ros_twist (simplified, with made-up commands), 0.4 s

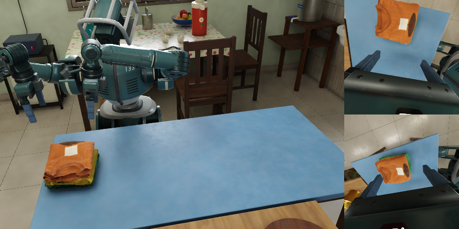R 398 -249 1059, -1 6 -100, -100 -5 0, 110. L 400 -53 1060, 2 -14 -99, -100 -7 -1, 110. Base. Camera 1337 197 1578, -86 3 -52, 5 100 -4

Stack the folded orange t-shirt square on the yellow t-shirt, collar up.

right_twist: {linear: {x: -0.006, y: -0.001, z: 0.003}, angular: {x: 0.00, y: 0.00, z: 0.00}}
right_gripper: {position: 0.110}
left_twist: {linear: {x: -0.005, y: -0.001, z: 0.001}, angular: {x: 0.00, y: 0.00, z: 0.00}}
left_gripper: {position: 0.110}
cmd_vel: {linear: {x: 0.000, y: 0.000}, angular: {z: 0.000}}
